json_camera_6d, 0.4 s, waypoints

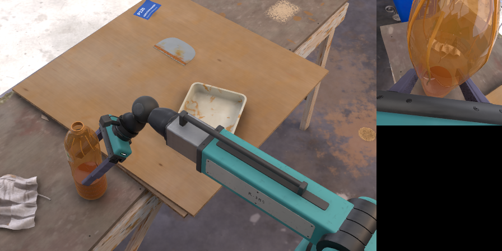R -299 121 1461, -69 61 38, -32 -74 59, 89. Camera 1343, 2 -63 -77
{"arm": {"position": [-0.299, 0.121, 1.461], "rotation": [-0.646, -0.286, -0.708, -0.322, -0.738, 0.593], "gripper": 0.089}}

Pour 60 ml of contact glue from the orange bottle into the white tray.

{"arm": {"position": [-0.288, 0.068, 1.424], "rotation": [-0.644, -0.287, -0.709, -0.321, -0.740, 0.591], "gripper": 0.085}}
